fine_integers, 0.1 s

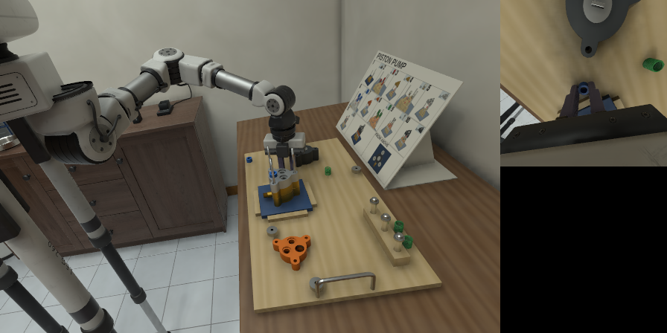R 705 -34 34, 0 0 -100, 77 -64 0, 19. Base. Camera 377 -665 504, 27 81 -52, 90 -41 -17
70477,-3364,3407,-28457,-13268,-24,1879,0,0,0

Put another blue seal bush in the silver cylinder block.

70353,-3430,4107,-28458,-13268,-25,1250,1,6,0
